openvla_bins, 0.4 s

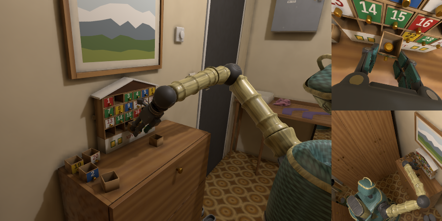R -117 82 906, -49 57 65, 69 -20 70, 49. Camera 468, 3 -95 -32

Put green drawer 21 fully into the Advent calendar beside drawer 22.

123 127 133 128 130 129 85
